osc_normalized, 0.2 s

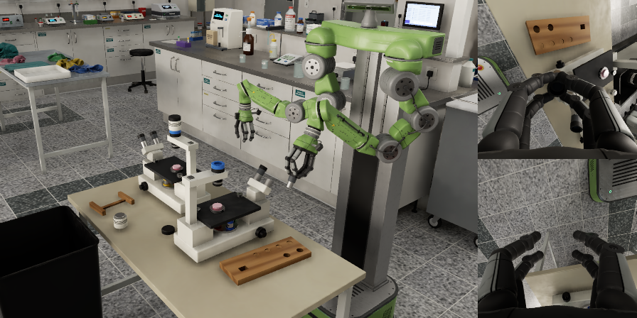R 178 -571 161, 0 0 -100, 20 98 0, 50, tips 19 -33 147, 18 33 146, -18 33 146, -18 -33 146. L 435 45 257, 49 1 -87, 82 -33 46, 1, tips 20 7 145, 18 -11 146, -18 -12 146, -18 11 146. Base. Camera 1575 1134 976, -57 -72 -39, -79 62 2

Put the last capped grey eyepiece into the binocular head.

[-0.002, -0.001, 0.000, 0.000, 0.000, 0.000, 0.20, 0.000, 0.000, 0.000, 0.000, 0.000, 0.000, 0.000, 0.000, 0.000, 0.000, 0.000, 0.000, -0.063, -0.290, 0.078, 0.096, -0.178, -0.147, 1.00, 0.000, 0.000, 0.000, 0.000, 0.000, 0.000, 0.000, 0.000, 0.000, 0.000, 0.000, 0.000, 0.000, 0.000, 0.000]
